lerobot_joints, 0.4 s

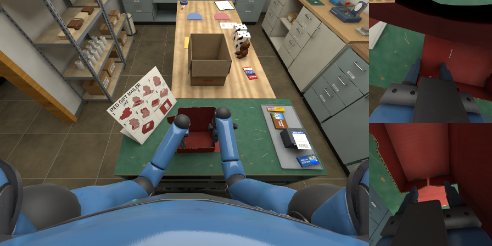R joints -5 10 95 0 -104 -87, 491 -179 77, 2 0 -100, 100 3 2, 69. L joints -29 10 95 -12 -100 28, 479 41 86, 18 13 -97, 4 -99 -12, 49. Torso joints 838. Base. Head 0 58. Camera 91 2 850, 53 0 -85, 0 -100 0
{"right_j1.pos": -4.9, "right_j2.pos": 9.8, "right_j3.pos": 95.2, "right_j4.pos": 0.1, "right_j5.pos": -104.3, "right_j6.pos": -86.8, "right_grip.pos": 73, "left_j1.pos": -29.3, "left_j2.pos": 10.3, "left_j3.pos": 95.3, "left_j4.pos": -11.6, "left_j5.pos": -99.9, "left_j6.pos": 28.2, "left_grip.pos": 52, "t1.pos": 838.4, "forward.pos": 0.0, "left.pos": 0.0, "turn_left.pos": 0.0, "pan.pos": 0.0, "tilt.pos": 58.0}

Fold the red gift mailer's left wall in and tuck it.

{"right_j1.pos": -4.8, "right_j2.pos": 10.9, "right_j3.pos": 91.4, "right_j4.pos": 0.2, "right_j5.pos": -102.9, "right_j6.pos": -86.9, "right_grip.pos": 74, "left_j1.pos": -29.4, "left_j2.pos": 4.8, "left_j3.pos": 95.8, "left_j4.pos": -12.6, "left_j5.pos": -81.8, "left_j6.pos": 30.9, "left_grip.pos": 37, "t1.pos": 836.0, "forward.pos": 0.0, "left.pos": 0.0, "turn_left.pos": 0.0, "pan.pos": 0.0, "tilt.pos": 58.0}
